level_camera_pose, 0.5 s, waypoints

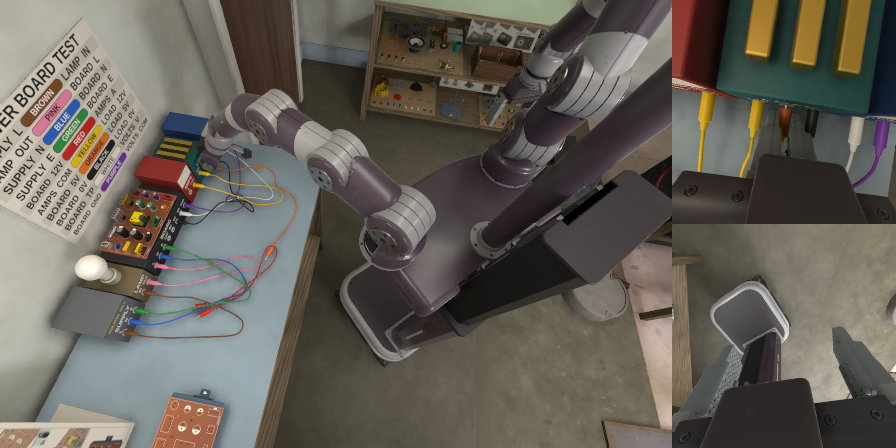R 516 646 672, 0 100 0, 97 0 24, 94. L -383 824 612, -48 87 9, 19 1 98, 11. Base. Camera 872, 3 90 44, 100 -4 0
R629662418500600500597500524094 L404706403452587509519501598011 B500500500

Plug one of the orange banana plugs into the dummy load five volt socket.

R629662418500600500597500525094 L403706403451587509520500598000 B500501500
